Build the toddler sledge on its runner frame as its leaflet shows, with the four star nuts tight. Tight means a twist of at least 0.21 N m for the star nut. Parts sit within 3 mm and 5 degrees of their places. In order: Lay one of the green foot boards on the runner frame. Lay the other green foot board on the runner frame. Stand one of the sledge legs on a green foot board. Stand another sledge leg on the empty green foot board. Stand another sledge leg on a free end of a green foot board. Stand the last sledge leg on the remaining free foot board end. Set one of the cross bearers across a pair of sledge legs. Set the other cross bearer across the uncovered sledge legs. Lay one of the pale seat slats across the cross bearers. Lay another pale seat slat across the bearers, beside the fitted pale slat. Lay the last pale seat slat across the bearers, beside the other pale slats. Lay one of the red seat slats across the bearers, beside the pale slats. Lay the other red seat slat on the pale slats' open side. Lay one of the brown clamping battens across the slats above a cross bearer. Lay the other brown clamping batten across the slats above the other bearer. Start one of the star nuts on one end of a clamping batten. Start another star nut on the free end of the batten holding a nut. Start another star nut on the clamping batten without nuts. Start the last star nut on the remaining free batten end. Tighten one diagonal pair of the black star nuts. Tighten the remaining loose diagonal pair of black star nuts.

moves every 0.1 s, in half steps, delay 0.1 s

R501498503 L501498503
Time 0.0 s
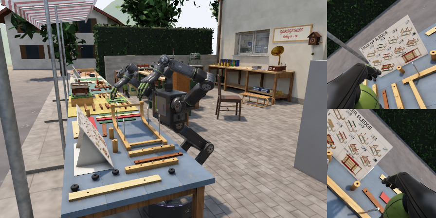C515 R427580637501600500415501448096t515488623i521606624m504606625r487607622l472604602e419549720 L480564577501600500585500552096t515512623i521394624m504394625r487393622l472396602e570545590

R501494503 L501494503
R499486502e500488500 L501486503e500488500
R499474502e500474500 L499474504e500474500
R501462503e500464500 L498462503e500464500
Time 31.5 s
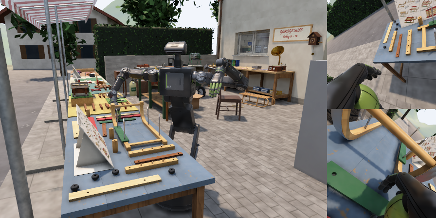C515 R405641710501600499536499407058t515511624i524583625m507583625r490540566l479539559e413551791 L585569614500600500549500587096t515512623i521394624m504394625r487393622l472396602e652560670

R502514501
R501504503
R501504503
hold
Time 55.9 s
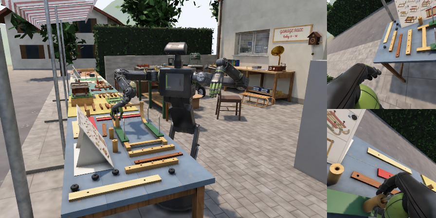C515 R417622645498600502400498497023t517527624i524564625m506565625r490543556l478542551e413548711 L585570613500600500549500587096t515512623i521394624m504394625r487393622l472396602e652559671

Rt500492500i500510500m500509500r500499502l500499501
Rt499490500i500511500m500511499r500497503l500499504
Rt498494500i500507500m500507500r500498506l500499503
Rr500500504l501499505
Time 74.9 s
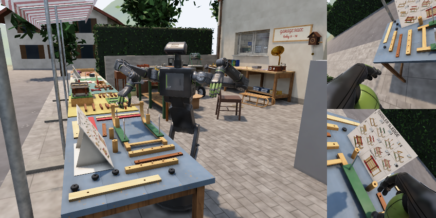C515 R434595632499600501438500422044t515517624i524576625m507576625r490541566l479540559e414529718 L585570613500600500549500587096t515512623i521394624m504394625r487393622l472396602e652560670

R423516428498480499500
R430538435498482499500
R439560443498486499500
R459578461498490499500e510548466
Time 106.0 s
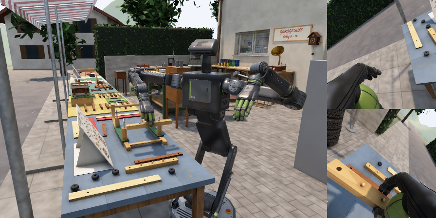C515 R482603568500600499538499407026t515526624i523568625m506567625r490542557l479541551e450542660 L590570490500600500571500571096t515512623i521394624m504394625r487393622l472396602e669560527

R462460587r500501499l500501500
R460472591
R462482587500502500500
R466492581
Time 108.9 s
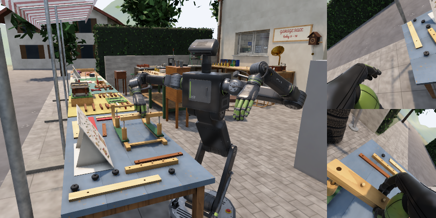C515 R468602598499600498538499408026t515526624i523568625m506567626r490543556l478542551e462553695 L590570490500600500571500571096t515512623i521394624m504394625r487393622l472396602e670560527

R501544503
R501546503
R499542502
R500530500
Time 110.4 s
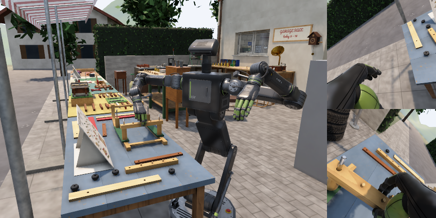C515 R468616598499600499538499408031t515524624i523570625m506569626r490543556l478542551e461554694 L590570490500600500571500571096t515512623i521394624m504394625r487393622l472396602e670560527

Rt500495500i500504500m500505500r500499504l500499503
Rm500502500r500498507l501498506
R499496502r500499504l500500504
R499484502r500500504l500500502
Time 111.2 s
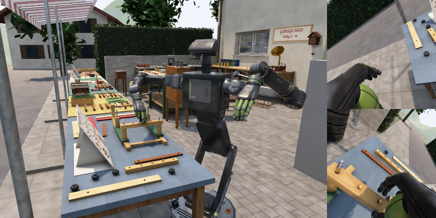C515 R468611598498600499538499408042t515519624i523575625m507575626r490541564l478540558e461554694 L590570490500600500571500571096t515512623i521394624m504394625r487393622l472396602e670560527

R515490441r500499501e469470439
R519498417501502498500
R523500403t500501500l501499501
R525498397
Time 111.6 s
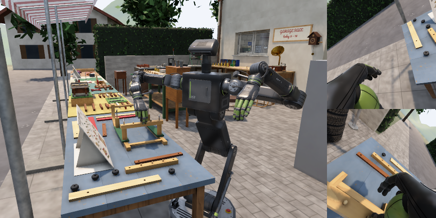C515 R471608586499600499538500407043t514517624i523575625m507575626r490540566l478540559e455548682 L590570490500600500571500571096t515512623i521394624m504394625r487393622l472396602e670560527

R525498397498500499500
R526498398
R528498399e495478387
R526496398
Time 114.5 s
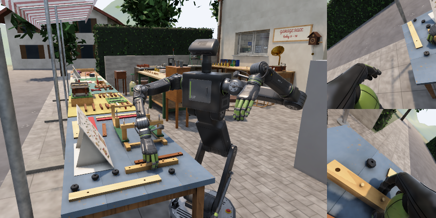C515 R489644512501600499536498407042t515519624i523575625m507575626r490540566l479539560e465565603 L590570490500600500571500571096t515512623i521394624m504394625r487393622l472396602e669560527

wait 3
Rt500505500i500495500m500494500
hold
Rt500505500i500495500m500494500
Rt500504500i500495500m500494500
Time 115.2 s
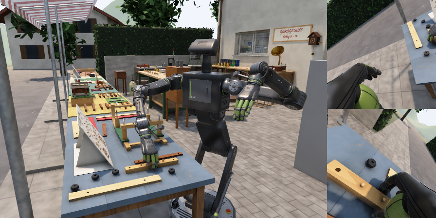C515 R489644512501600499536498407034t515522624i523571625m506571626r490540566l479539560e465565603 L590570490500600500571500571096t515512623i521394624m504394625r487393622l472396602e669560527

Rt500504500i500495500m500497499
Rt500499500i500495500m500499499
Rt501510498i500496499m500494498r500500499l500500499
Rt502521494i499492497m499489496r500500497l500500497
Rt503530490i499488496m499486495l501500497
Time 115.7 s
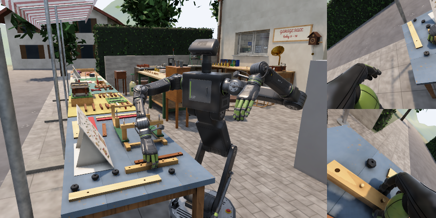C515 R489644512501600499536498407029t515523625i524567626m507568625r490540566l479539560e465565603 L590570490500600500571500571096t515512623i521394624m504394625r487393622l472396602e669560527

Rr500500497
R501488503i498487496m499486494r500500497l501501497
R501474503i498487496
R501448503r500500497l500500498
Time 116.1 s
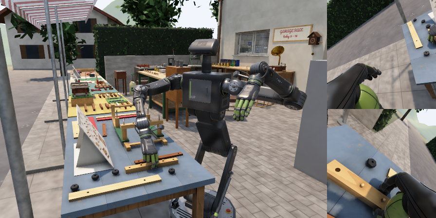C515 R489643512501600499536498407026t515526624i524567625m506567625r490540562l479539556e465565603 L590570490500600500571500571096t515512623i521394624m504394625r487393622l472396602e669560527

R501418503m500486495r500500497l500500498
R501398503e490442508 Le498498499
R501390503e493440507
R501388503r500501498l500501498e495440511
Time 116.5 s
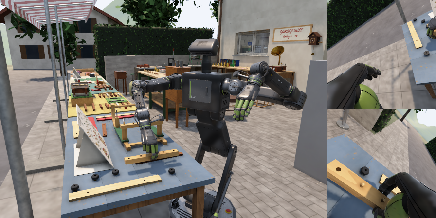C515 R489628512501600498536498407026t515526624i523567625m506567625r490540559l479540553e463555605 L590570490500600500571500571096t515512623i521394624m504394625r487393622l472396602e669560527

R502388504e499440509
R501390503e502446508
R501396503r499501499l500501499e505454503
R501410503e506462502
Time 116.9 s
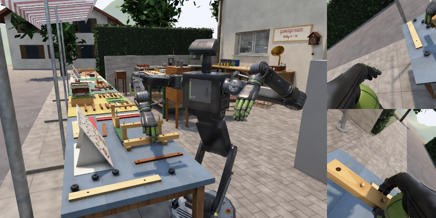C515 R489605512501600498536498407026t515526624i523567625m506567625r491541557l479541551e462543608 L590570490500600500571500571096t515512623i521394624m504394625r487393622l472396602e669560527

R499436504e505472503
R499464504t502528490r500502500
R499484504
R501494503
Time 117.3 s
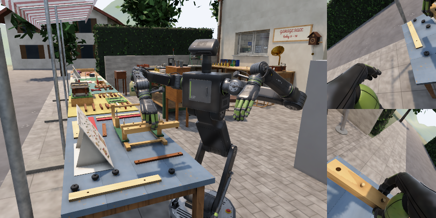C515 R489591512501600499536498407026t515526624i523567625m506567625r490542556l478541551e463536609 L590570490500600500571500571096t515512623i521394624m504394625r487393622l472396602e669560527

hold
hold
B497498497
B488491487
B475483472
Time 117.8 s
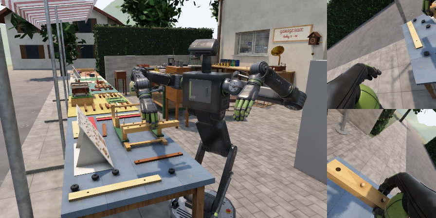C515 R489591512501600499536498407026t515526624i523567625m506567625r490543556l478541551e463536610 L590570490500600500571500571096t515512623i521394624m504394625r487393622l472396602e669560527

B463476460
B455471452
B453469449
B454470450
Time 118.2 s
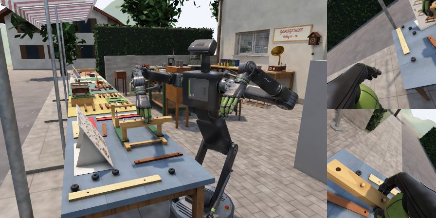C515 R479591540501600499526498403026t515526624i523567625m506567625r490543556l478541551e463535640 L577569507500600500578500563096t515512623i521394624m504394625r487393622l472396602e660561534

B460474457
B471480468
B484489481
hold
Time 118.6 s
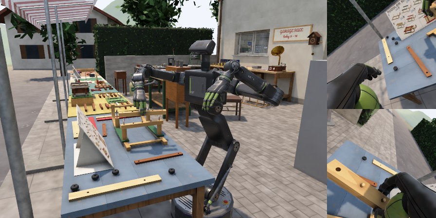C515 R472590575501600498513498401026t515526624i523567625m506567625r490543556l478541551e469536673 L565569529500600499585500552096t515512623i521394624m504394625r487393622l472396602e650560545

hold
hold
hold
hold
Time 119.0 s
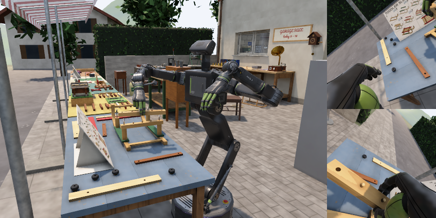C515 R471591575501600499512499401026t515526624i523567625m506567625r490543556l478541551e470536676 L563570528500600500586500551096t515512623i521394624m504394625r487393622l472396602e649560545

hold
hold
hold
hold
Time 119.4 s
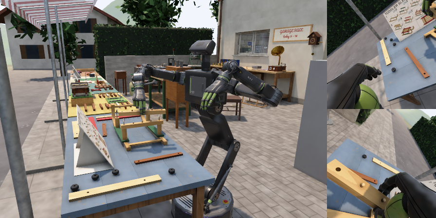C515 R471590577501600498512498401026t515526624i523567625m506567625r490543556l478541551e470536677 L564569530500600500586500551096t515512623i521394624m504394625r487393622l472396602e649560545

R498492511 L501498503
R492486526500498500500
R486488551500496500500
R480494571500494500500
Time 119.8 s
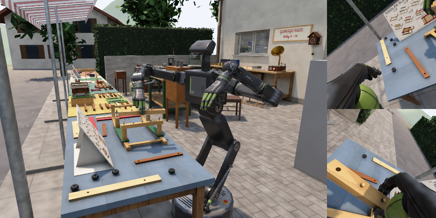C515 R470590578501600499513498401026t515526624i523567625m506567625r490543556l478541551e469536679 L563570529500600500586500551096t515512623i521394624m504394625r487393622l472396602e649560545

R473498588500492500500e484506576
R471498596500492500500e487506582
R470498600500492500500e491512587
R470496600500490500500e494518585
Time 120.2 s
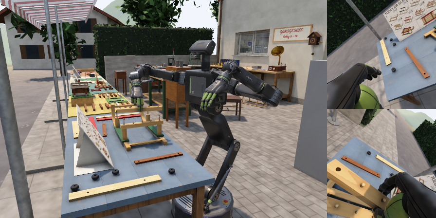C515 R465589595500600498518498402026t515526624i523567625m506567625r490543556l478541551e466537695 L563570530500600500586500551096t515512623i521394624m504394625r487393622l472396602e649560545

R470498600501490498500e500520584
R470498600501490498500e505518580
R470500600501490498500e510516576
R470498600501492498500e514516574
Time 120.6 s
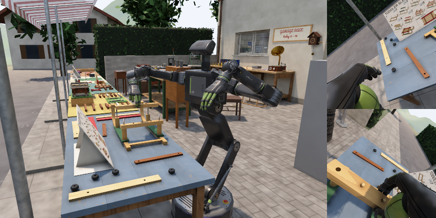C515 R458589616501600498525498403026t515526624i523567625m506567625r490543556l478541551e466541714 L563570530500600500586500551096t515512623i521394624m504394625r487393622l472396602e649561545

R469496599500492500500e518514571
R469498599500490500500
R470498600501490498500
R471502596503492499500
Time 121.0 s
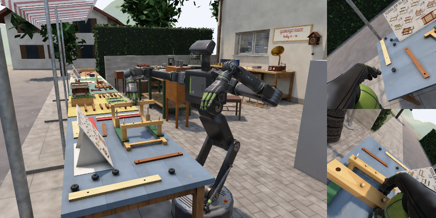C515 R451589637501600498531497405026t515526624i523567625m506567625r490543556l478541551e470544730 L563569530500600500586500551096t515512623i521394624m504394625r487393622l472396602e649560545

R474512579502494501500
R483526558500494500500
R491532532
R496530514
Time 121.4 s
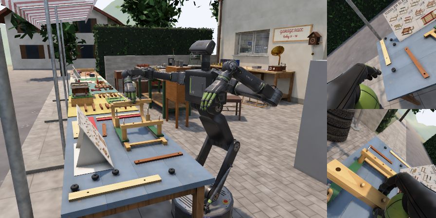C515 R446592655501600498536498407026t515526624i523567625m506567625r490543556l478541551e474548740 L563569530500600500586500551096t515512623i521394624m504394625r487393622l472396602e649560545

R499516504
hold
R502496501502500501500
hold
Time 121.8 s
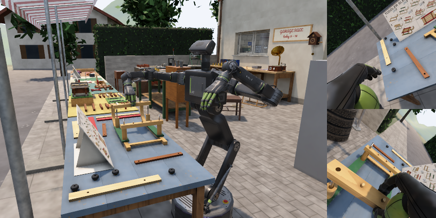C515 R445597656501600498537498407026t515526624i523567625m506567625r490543556l478541551e474550740 L563570530500600500586500551096t515512623i521394624m504394625r487393622l472396602e649560545

hold
R504504501499500502500
R504510501498500503500
R504510501
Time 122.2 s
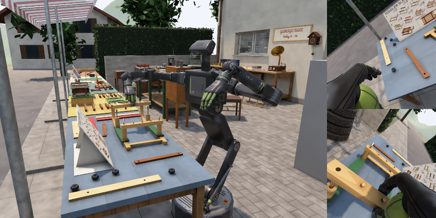C515 R445597656501600499537499407026t515526624i523567625m506567625r490543556l478541551e474550740 L563570530500600500586500551096t515512623i521394624m504394625r487393622l472396602e649560545

R503506502
R502506501
R502504501
R502504501
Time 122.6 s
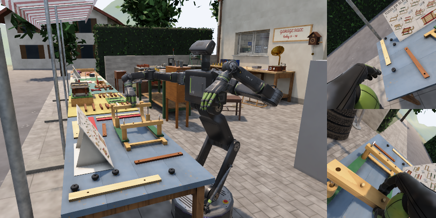C515 R446600656500600498537498407026t515526624i523567625m506567625r490543556l478541551e475550741 L563570530500600500586500551096t515512623i521394624m504394625r487393622l472396602e649560545

R502504501
hold
hold
hold
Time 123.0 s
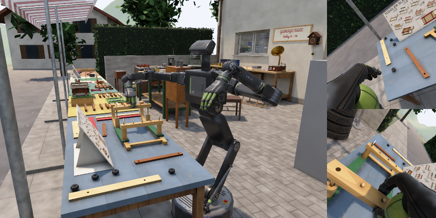C515 R446601656500600498537498407026t515526624i523567625m506567625r490543556l478541551e475551741 L563570530500600500586500551096t515512623i521394624m504394625r487393622l472396602e649560545

R502508501e499494497
R502520501
R501532503
R501544503
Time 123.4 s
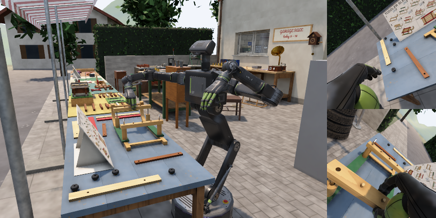C515 R446604656500600498537498407026t515526624i523567625m506567625r490543556l478541551e475550741 L563570530500600500586500551096t515512623i521394624m504394625r487393622l472396602e650560545

R502548501
R502542501
R502530501
R502518501
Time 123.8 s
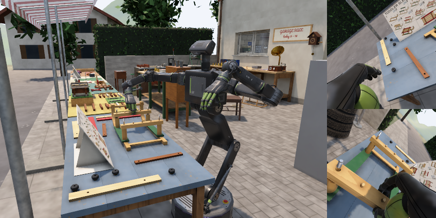C515 R446614656500600498537498407026t515526624i523567625m506567625r490543556l478541551e474553740 L563570530500600500586500551096t515512623i521394624m504394625r487393622l472396602e650560545

R502508501
hold
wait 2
Rt501515496i499493498m500493498
Rt499500500i500499500m500499500 L502498501
